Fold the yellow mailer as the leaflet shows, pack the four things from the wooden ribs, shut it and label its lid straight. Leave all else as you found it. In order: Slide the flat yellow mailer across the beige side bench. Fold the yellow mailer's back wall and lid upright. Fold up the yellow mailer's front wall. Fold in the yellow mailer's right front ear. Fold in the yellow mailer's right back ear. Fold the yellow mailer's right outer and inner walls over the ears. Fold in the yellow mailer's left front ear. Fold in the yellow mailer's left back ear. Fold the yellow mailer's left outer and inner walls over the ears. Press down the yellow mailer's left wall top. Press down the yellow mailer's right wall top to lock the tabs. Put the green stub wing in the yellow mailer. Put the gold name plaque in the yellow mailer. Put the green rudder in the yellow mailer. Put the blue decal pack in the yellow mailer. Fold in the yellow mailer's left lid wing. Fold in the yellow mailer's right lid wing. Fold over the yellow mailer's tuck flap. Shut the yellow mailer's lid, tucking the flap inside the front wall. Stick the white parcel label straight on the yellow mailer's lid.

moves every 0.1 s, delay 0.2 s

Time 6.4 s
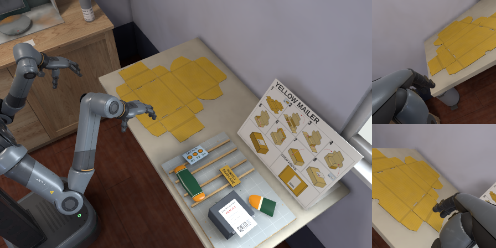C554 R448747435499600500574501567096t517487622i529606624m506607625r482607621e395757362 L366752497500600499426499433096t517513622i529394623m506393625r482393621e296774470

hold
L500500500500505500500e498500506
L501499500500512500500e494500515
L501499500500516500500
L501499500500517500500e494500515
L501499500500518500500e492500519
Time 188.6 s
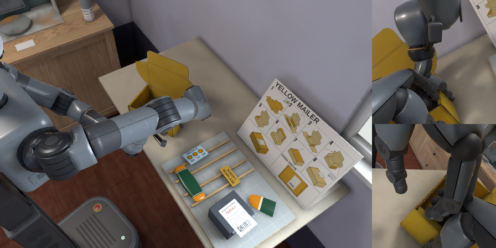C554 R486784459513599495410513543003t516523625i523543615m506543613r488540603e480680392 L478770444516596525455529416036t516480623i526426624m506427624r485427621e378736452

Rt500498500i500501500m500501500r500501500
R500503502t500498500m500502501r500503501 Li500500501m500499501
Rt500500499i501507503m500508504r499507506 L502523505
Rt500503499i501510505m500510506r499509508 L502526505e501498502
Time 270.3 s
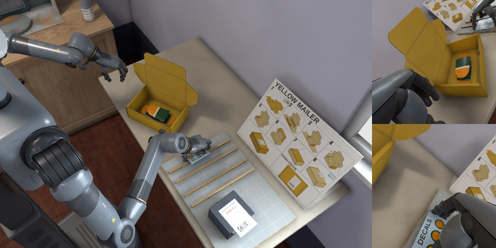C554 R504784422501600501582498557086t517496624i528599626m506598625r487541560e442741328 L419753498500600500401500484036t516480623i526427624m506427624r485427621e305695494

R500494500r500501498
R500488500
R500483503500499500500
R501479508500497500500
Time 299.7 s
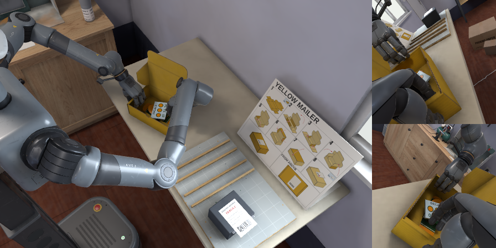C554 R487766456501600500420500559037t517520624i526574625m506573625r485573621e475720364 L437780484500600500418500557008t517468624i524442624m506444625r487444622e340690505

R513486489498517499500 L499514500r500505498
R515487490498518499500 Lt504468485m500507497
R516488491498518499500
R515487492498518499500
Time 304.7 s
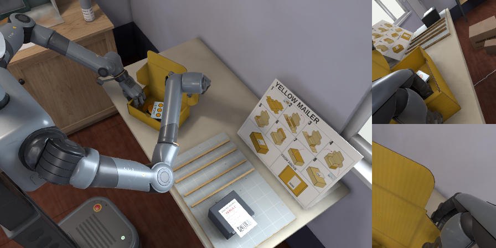C554 R503747473479597514557500582027t517525624i525569625m506569625r485570621e473723363 L437781484501600500418501557003t517466623i524446624m506445623r487445621e341690504

Rt500504500i499494500m500494500r500496500
Rt500504500i499494500m500494500r500496500
Rt500504500i499494500m500494500r500496500
Rt499504500i499493500m500494500r500496500
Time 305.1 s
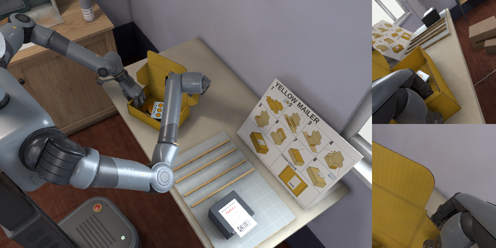C554 R503747473479597514557500582016t517529624i525562625m506563625r486566621e473723363 L437781484501600500418501557003t517466623i524446624m506445623r487445621e341690504

Rt499504500i499493500m500494500r500496500
Rt500505500m500494500r500496500
Rt500501500i500497499m500499500r501494500
Rt502513496i499491496m500497498r501490500
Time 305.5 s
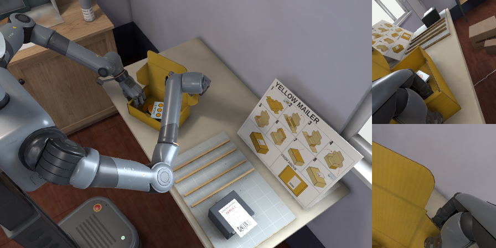C554 R503747473479597514557500582004t517534624i524554626m506555625r486561621e473723363 L437781484501600500418501557003t517466623i524446624m506445623r487445621e341690504

R502503502500500500500t503525489i499484492m500495496r501490500
Rt505534483i499482490m500492495
R502502502
Rt505532485i498478490m500492497r500494497
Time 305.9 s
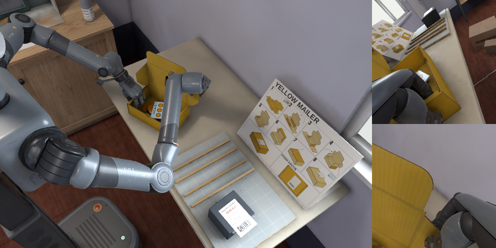C554 R503747473479597514557500582000t517536623i524551625m506551623r487551621e472723363 L437781484501600500418501557003t517466623i524446624m506445623r487445621e341690504

Rt505531485m500492496
Ri498477489
R502502502500501500500r500496498
R500502500500508500500
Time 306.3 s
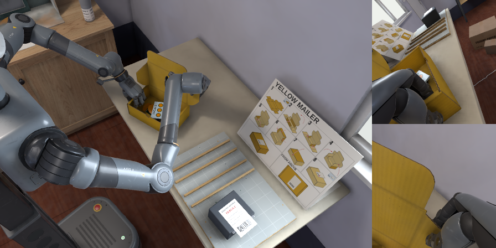C554 R503747473479597514557500582000t517538623i524552625m506551623r487549621e472723363 L437781484501600500418501557003t517466623i524446624m506445623r487445621e341690504

R499502498500515501500
R498502498500519501500
R498502498500519500500
R497502498499519500500
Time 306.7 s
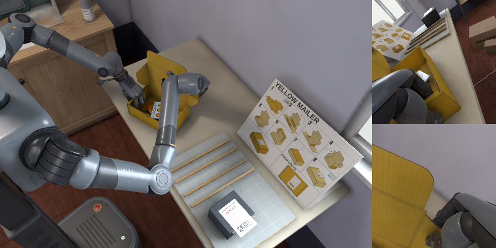C554 R503747472481597517566500575000t517538623i524551625m506551623r487549621e471725362 L437781484501600500418501557003t517466623i524446624m506445623r487445621e341690504

R497502499499519501500
R497502499500519501500
R496502499500519500500
R496502500499519500500e493504509
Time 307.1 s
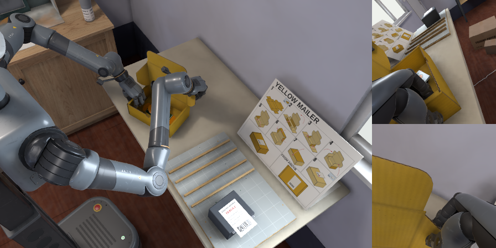C554 R501747471486597522585500553000t516538623i524551625m506551623r487549621e467729363 L437781484501600500418501557003t517466623i524446624m506445623r487445621e341690504

R496502501499519501500e494503511
R496502501500519501500
R495502502500519501500
R495502502499519501500
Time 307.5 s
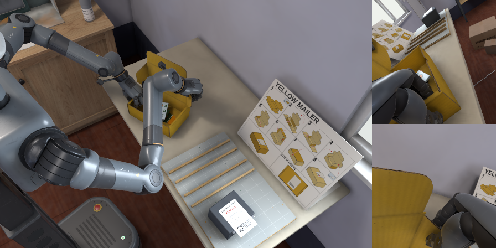C554 R499747470493597525596500527000t516538623i524551625m506551623r487550621e463731367 L437781484501600500418500557003t517466623i524447624m506445623r487445621e341690505

R496502502499518501500
R498502503500511500500
R500502503
hold
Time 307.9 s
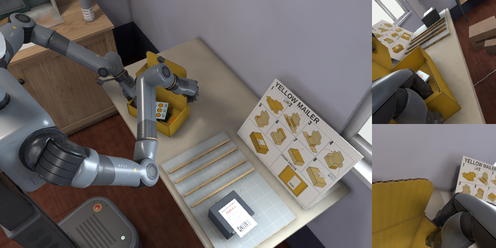C554 R497747469500597526600500499000t516538623i524551625m506551623r487550621e459733373 L437781484501600500418500557003t517466623i524447624m506445623r487445621e341690505

hold
Rt502517494i499489496m500496498r500497499
Rt500499500i500499500m500499500r500499500
Ri500501500m500501500r500501500
Rt500499500i500502500m500502500r500502500
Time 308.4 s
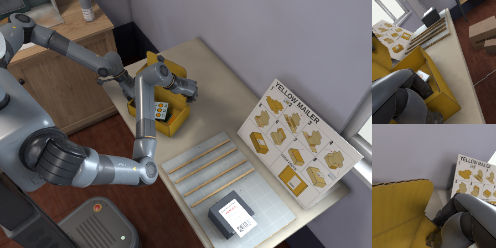C554 R497747469502596526600500496000t516537623i524551625m506551623r487550621e459733374 L437781484501600501418500557003t517466623i524446624m506445623r487445621e341690505

Rt500499500i500505501m500503500r500503500
Rt500498500i500504500m500503500r500503500
Rt500492500i501513499m500509500r499512499
Rt501487500i502520497m500513500r498517500
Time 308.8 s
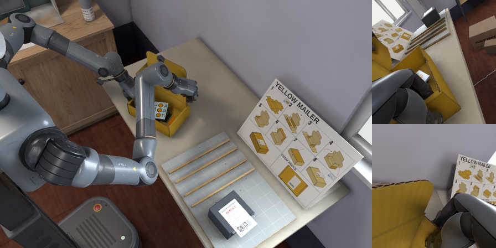C554 R497747469501596526600500496001t516535623i524552625m506553624r487552621e459733374 L437781484501600501418500557003t517466623i524447624m506445623r487445621e341690505

Rt501484500i503525496m500513500r497527499
Rt501482500i502521499m500518501r498525497
Rt500482500i501516501m500520501r498521496
Rt500481500i501514502m500520501r499514499
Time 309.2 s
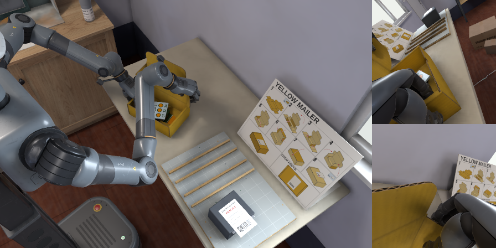C554 R497747470501596526600500496028t517523623i526570623m506566624r485571622e459733374 L437781484501600500418501557003t517466623i524446624m506445623r487445621e341691505

Rt500481500i501515501m500520500r499511502
Rt500482499i502516500m500519500r499509502
Rt500486498i501514499m500517499r499513501
hold
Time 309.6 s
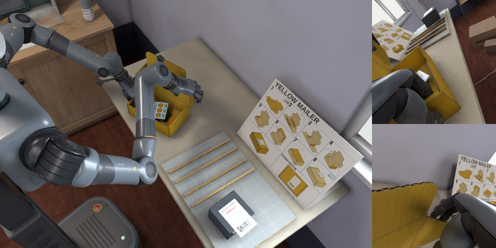C554 R497747470501596526600500496073t517501624i528591625m506590625r483594620e459733374 L437781484501600500418501557003t517466623i524446624m506445623r487445621e341691504

Rt500497499i500504499
Rm500502500
hold
hold
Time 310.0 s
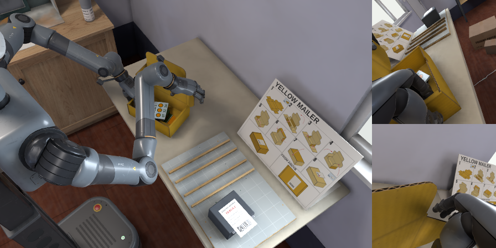C554 R497747470501596526600500496096t517487622i529606624m506607624r482607621e459733374 L437781484501600500418501557003t517466623i524446624m506445623r487445621e341691504

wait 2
R500503498499496501500
R495505491499489501500
R492506486499484502500
R491506484499482502500
R492506486498482502500e505502471
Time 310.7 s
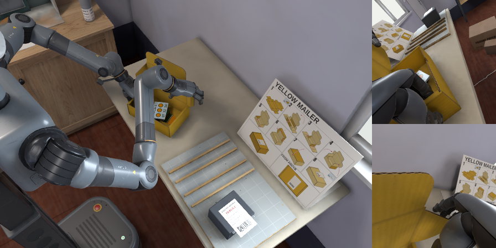C554 R494748467498597525600501507096t517487622i529606624m506607624r482607621e459734371 L437781484501600500418501557003t517466623i524446624m506445623r487445621e341691504

R493506487498482502500
R495507488498482502500
R497507488498482502500
R500506490498482502500
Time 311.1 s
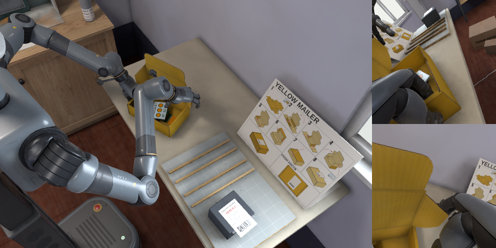C554 R490750459489597522594504534096t517487622i529606623m506607624r482607621e460735358 L437781484501600500418501557003t517466623i524446624m506445623r487445621e341690504

R502506492497482502500
R505505494497483502500
R508505495497483502500
R509505495497482501500
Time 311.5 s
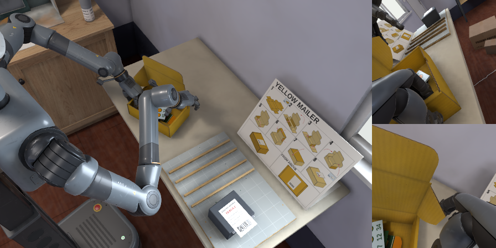C554 R489751454481597515581507558096t517487622i529607623m506607624r482607621e462734350 L437781484501600501418501557003t516466623i524446624m506445623r487445621e341690504

R510504496497482501500
R510504498497482502500
R510504498497483502500
R510504499497483501500
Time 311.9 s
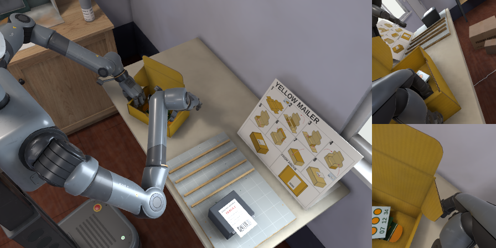C554 R492752451477597505563511577096t517487622i529607623m506607624r482607621e466730346 L437781484501600501418501557003t516466623i524446624m506445623r487445621e341690505

R510505499497482501500i500498501
R503503501498485499500
R492502503499492495500
R481501508501498491500
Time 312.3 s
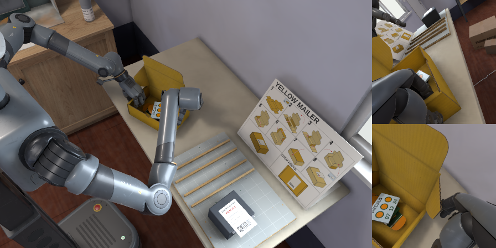C554 R495753450475597495540515590096t517487622i529607623m506607624r482607621e471725347 L437781484501600501418501557003t517466623i524447624m506445623r487445621e341690504

R473501514503502488500i500498501
R472500522504504487500
R476500529504505489500
R484500534503503492500i500501500
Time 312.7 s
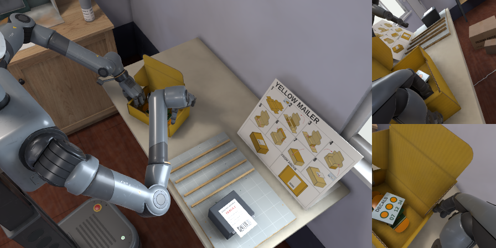C554 R487753453490599497541507591096t517487622i529605624m506607624r482607621e470727347 L437781484501600501418500557003t516466623i524447624m506445623r487445621e341690504

R495501537i500503499
R501501531
R502502517i500504499
Ri500504499
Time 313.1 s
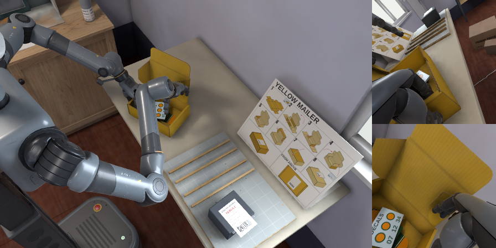C554 R482753467500600500545500590096t517487622i529603624m506606625r482607621e468729357 L437781484501600500418501557003t517466623i524446624m506446623r487446621e341690505

hold
R502501502500500500500m500502500
hold
Ri500503499
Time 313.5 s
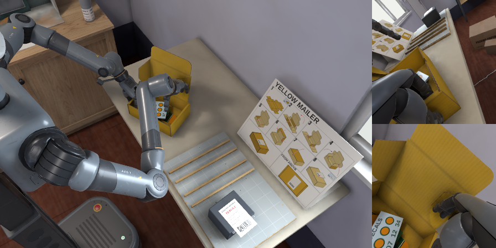C554 R482753468500600500544500590096t517487622i529606624m506606625r482607621e468728360 L437781484501600501417501556003t517466623i524446624m506446623r487446621e341690504

Rm500502499
hold
Ri500503499
hold
hold
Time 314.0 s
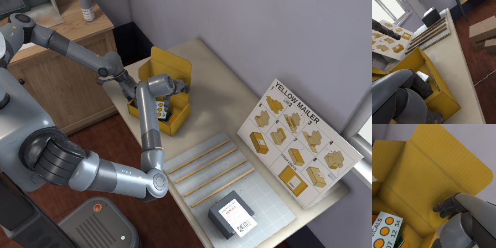C554 R482753469500600500544500590096t517487622i529606623m506607625r482607621e468728360 L437781484501600500417501556003t517466623i524446624m506446623r487446621e341690504

R503502494500500501500
R505502478499499502500
R507502466499498502500
R508501461499498502500i500501500m500499500e502497460
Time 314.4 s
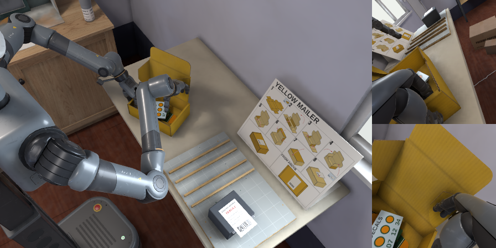C554 R482753466499600500544500590096t517487622i529607623m506608624r482607621e468729359 L437781484501600500417501556003t517466623i524446624m506446623r487446621e341690504

R508500459500497500500
R509500457500496498500i500499500
R507500467500496498500i500498501
R504501485
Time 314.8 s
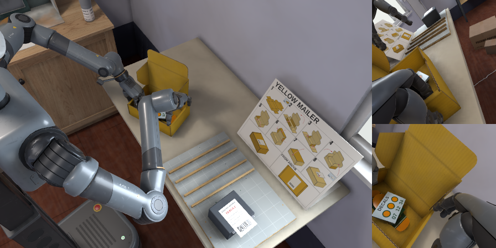C554 R485753448499600501540500591096t517487622i529608623m506607624r482607621e468728342 L437781484501600500417501556003t517466623i524446624m506446623r487446621e341690504

hold
R502502503
hold
R500499501500501500500
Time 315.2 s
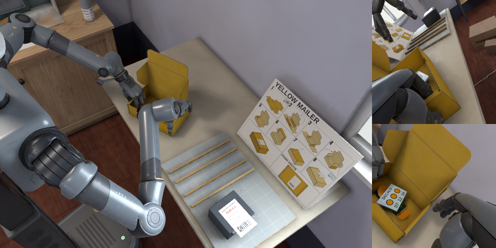C554 R486752441500600501538499592096t517487622i529606623m506607624r482607621e466726332 L437781484501600500417501556003t517466623i524446624m506446623r487446621e341690504

R491486497504503498500
R481471493509505496500
R476465493511505495500
R475466497512506495500
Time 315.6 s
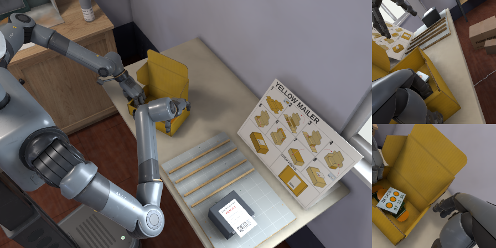C554 R483748440503600505541494591096t517487622i529606623m506607624r482607621e465726331 L437781484501600500417501556003t517466623i524446624m506446623r487446621e341690504

R474470506512506494500
R473473515513506494500
R473476524513506493500
R475480527512505493500
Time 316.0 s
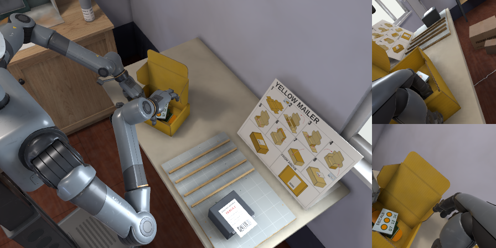C554 R471732440513596523547473584096t517487622i529606623m506607624r482607621e460730327 L437781484501600500417501556003t517466623i524446624m506446623r487446621e341690504

R484489519508503496500
hold
R502502503
R503502502 L499514500
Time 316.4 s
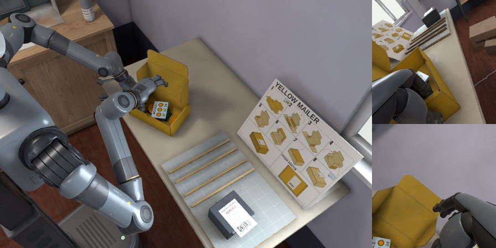C554 R462725449523591536550458576096t517487622i529606623m506607624r482607621e457736337 L437781484501600500417501556003t517466623i524446624m506446623r487446621e341690504

Rt513492497i501509496m500508499r499508497
Rt515484493i501506498m500515496r499514494
Rt514482490i501506497m500515495r499514494
Rt515487491i501506497m500515494r499514493
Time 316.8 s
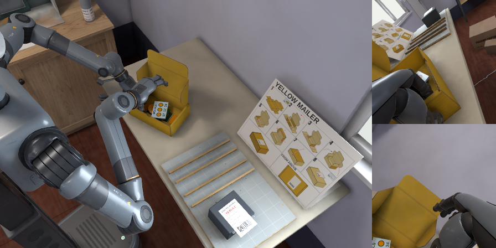C554 R462725449523591536550458576096t523483621i529610622m506611624r482611619e457736337 L437781484501600500417501556003t517466623i524446624m506446623r487446621e341690504

Rt515493493i501506496m500514493r499513492
Rt516498496i501507496m500514492r499513491
Rt516500496i501506496m500512493r499512490
Rt515501495i501510494m500508495r499511490
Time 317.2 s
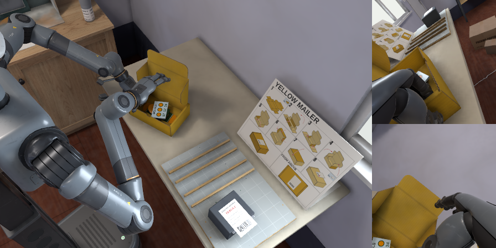C554 R462725449523591536550458576096t542468611i530617618m506631616r480629610e457736337 L437781484501600500417501556003t517466623i524446624m506446623r487446621e341690504

Rt515498493i501509494m500506497r499508492
Rt515499492i501508494m500505497r499505495
Rt515501493i501506495m500504497r500503497
Rt514499490i501507494m500504497
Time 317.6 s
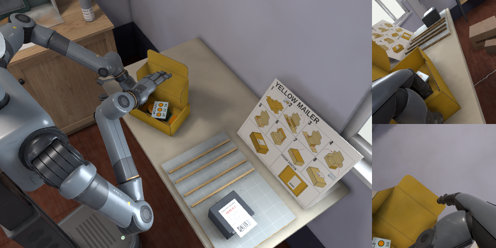C554 R462725449523591536550458576096t562471606i531627612m506642610r478642599e457736337 L437781484501600500417501556003t517466623i524446624m506446623r487446621e341690504

Rt513500490i501507493m500504497
R503502506500500500500t513499489i501507493
R508504524502500498500t513502490i501506493m500503498
R512506544504500497500t512503490i501506493m500503498
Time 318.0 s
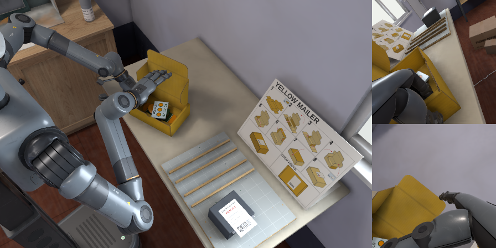C554 R462725449523591536550458576096t580472596i532636604m506647606r478644597e457736337 L437781484501600500417501556003t517466623i524446624m506446623r487446621e341690504

R514506554505500498500t511502488e506500539
R514507555505500498500t511502488m500503498e505498539
R514509552505500497500t511504489m500502498e502498535
R514511546504500497500t510505488
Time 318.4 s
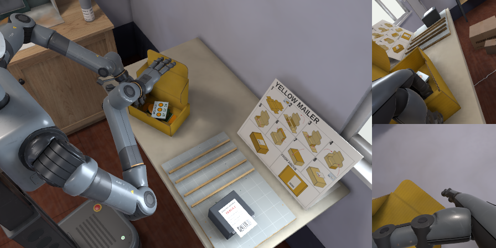C554 R467727467526588540548452573096t595476583i533642597m506651603r478644597e459736349 L437781484501600500417501556003t517466623i524446624m506446623r487446621e341691504

R510515529t509503486
R504518511t508501485
R501517501t508505487
R499515497t507506487
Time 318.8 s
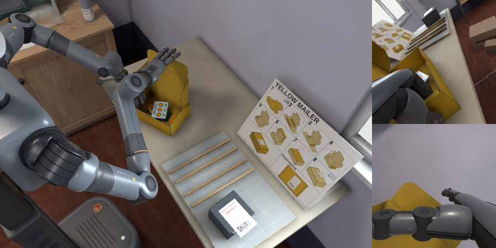C554 R471731482529585543547448571096t608483569i533643596m506652602r478644597e459736361 L437781484501600500417501556003t517466623i524446624m506446623r487446621e341691504

R497511494t506505486
R496508492t506506486
R495506490t505507486i500500501
R495506489t504507486i500498503r500499501
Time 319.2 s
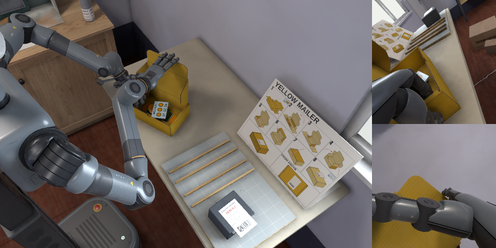C554 R469736480529585544546447571096t617490553i533643596m506652602r478644597e457738358 L437781484501600500417501556003t517466623i524446624m506446623r487446621e341691504

R495507489t503507486i500497505r500498502
R495508489t502505490i499495506r500497504
R494509490499500501500i500496504r500496505e498501487
R495510490t501501498i500502498r500496505
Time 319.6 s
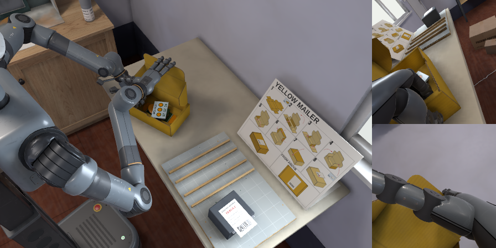C554 R466737474530584545546446570096t623499535i534645594m506653601r478645596e455739352 L437781484501600500417501556003t517466623i524446624m506446623r487446621e341691504

R495513489498500501500i501504494r500496505
R495515490498500501500
R495516490i501504494
R495518490499500501500i501504494m500500501r501495506
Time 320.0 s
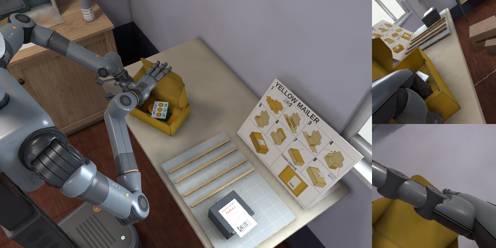C554 R462739469530583546545445570096t624502532i534646593m506653601r478646595e453740346 L437781484501600501417501556003t517466623i524446624m506446623r487446621e341691504

R495521490i500504494m500499502r500497504
R496524492i500499502m500497504r500498502
R497526494496500503500i499496507m500494507r500499500
R499528496495500504500i499495507r500503496
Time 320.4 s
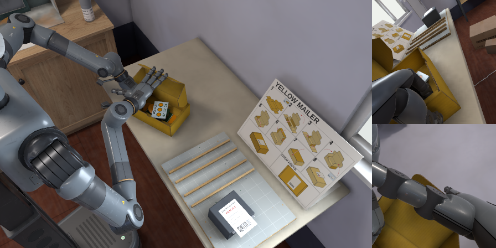C554 R459744463531582547545443569096t624502533i534650586m506655599r478647594e449741340 L437781484502600501417501556003t517466623i524446624m506446623r487446621e341691504

R502529500m500496504e499500496
R504527504497500503500i500500499m500499500e500500499
R504518504i501504494m500501498r500501499
Ri501504495m500499500r500498503
